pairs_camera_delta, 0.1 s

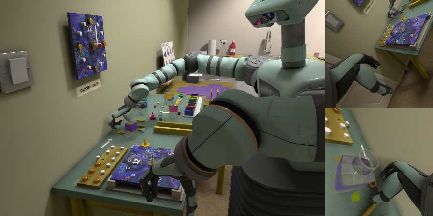R -186 96 982, 1 94 34, -97 10 -23, 20, tips 13 17 90, 14 62 92, 5 36 62. L 14 167 386, 2 94 34, 81 18 -55, 66, tips 12 0 104, 17 -79 105, 3 -79 105. Base. Camera 430, -1 -94 -34

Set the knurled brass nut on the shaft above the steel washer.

R: position x=+1 y=+3 z=+0 grip=-1 thumb thumb_x=+0 thumb_y=-1 thumb_z=+0 index index_x=+0 index_y=+0 index_z=+0 middle middle_x=+0 middle_y=+0 middle_z=-1 | L: position x=+0 y=+0 z=+0 grip=+1 thumb thumb_x=+0 thumb_y=+0 thumb_z=+0 index index_x=+0 index_y=+0 index_z=+0 middle middle_x=+0 middle_y=+0 middle_z=+0 | base forward=+0 left=+0 turn_left=+0.0
